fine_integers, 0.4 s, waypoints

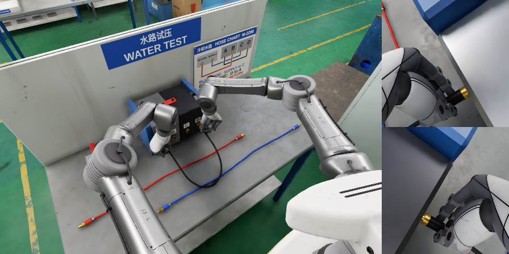R 689 -193 72, 5 42 -90, -2 -91 -42, 9, tips 16 36 135, 26 63 136, 5 60 135, -11 44 63. L 689 19 73, 5 -42 -91, 4 -90 42, 8, tips 16 -35 135, 25 -63 136, 7 -57 136, -11 -43 66. Base. Camera 126 238 876, 57 -36 -74, -54 -84 -1
68911,-19340,7238,-27027,467,-656,920,1609,3595,13477,2553,6291,13626,498,5978,13544,-1064,4427,6318,68883,1879,7292,27031,649,607,849,1599,-3532,13475,2494,-6264,13563,747,-5738,13566,-1055,-4325,6583,0,0,0

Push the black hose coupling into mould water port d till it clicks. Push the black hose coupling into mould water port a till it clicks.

70229,-19366,7498,-27025,486,-660,0,1984,6656,12198,2219,4488,12923,530,4605,12846,-1066,4585,6047,70224,1860,7523,27059,644,648,0,1996,-6716,12180,2262,-4841,13033,530,-4290,12758,-1054,-4426,6191,-62,-2,-2
